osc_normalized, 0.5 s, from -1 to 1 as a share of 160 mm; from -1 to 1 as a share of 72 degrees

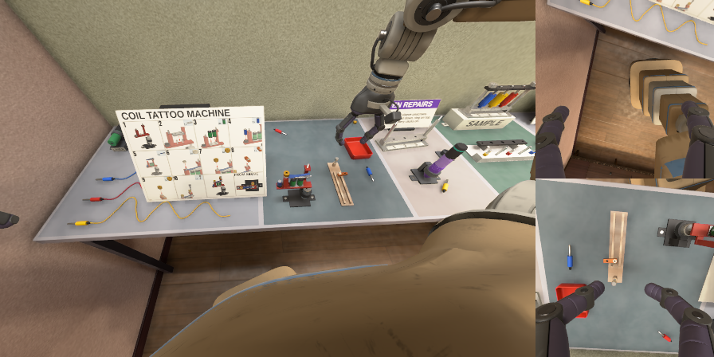R 351 -399 1015, 0 1 -100, 29 96 1, 46, tips 0 -32 146, 0 31 146. L 283 297 1166, 0 0 -100, 0 -100 0, 126, tips 0 75 146, 0 -74 147. Base. Camera 88 -29 1357, 55 -23 -81, -38 -92 0

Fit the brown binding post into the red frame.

[0.008, -0.167, -0.524, 0.000, -0.002, 0.022, 0.28, 0.000, 0.000, 0.000, 0.000, 0.000, 0.000, 0.001, -0.002, 0.000, 0.000, 0.000, 0.000, -1.00, 0.000, 0.000, 0.000, 0.000, 0.000, 0.000, 0.000, 0.000, 0.000]
